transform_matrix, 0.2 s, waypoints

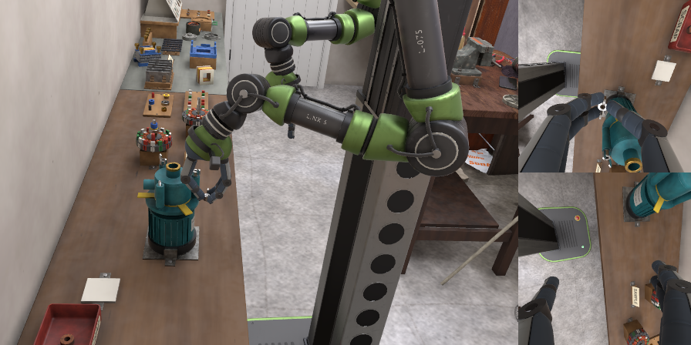R 151 -162 1040, 29 11 -95, 96 -4 28, 126, tips 0 -75 146, 12 74 147, -12 74 147. L 320 140 1025, 1 0 -100, 100 1 1, 4, tips 0 11 145, 12 -8 146, -12 -11 146. Base. Camera 388 1026 1607, -17 -85 -51, -99 14 9
right matrix: 0.011 0.958 0.285 0.151 0.993 -0.044 0.110 -0.162 0.118 0.282 -0.952 1.040; gripper: 0.126; thumb: 0.000 -0.075 0.146; index: 0.012 0.074 0.147; middle: -0.012 0.074 0.147
left matrix: -0.009 1.000 0.006 0.320 1.000 0.009 -0.001 0.140 -0.001 0.006 -1.000 1.025; gripper: 0.004; thumb: 0.000 0.011 0.145; index: 0.012 -0.008 0.146; middle: -0.012 -0.011 0.146
base: 0.000 0.000 0.000

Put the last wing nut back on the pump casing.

right matrix: 0.011 0.959 0.284 0.151 0.993 -0.044 0.110 -0.162 0.118 0.281 -0.952 1.040
left matrix: -0.025 1.000 0.000 0.352 1.000 0.025 0.000 0.115 0.000 0.000 -1.000 1.061; gripper: 0.000; thumb: 0.000 0.001 0.141; index: 0.012 -0.002 0.144; middle: -0.012 -0.003 0.143
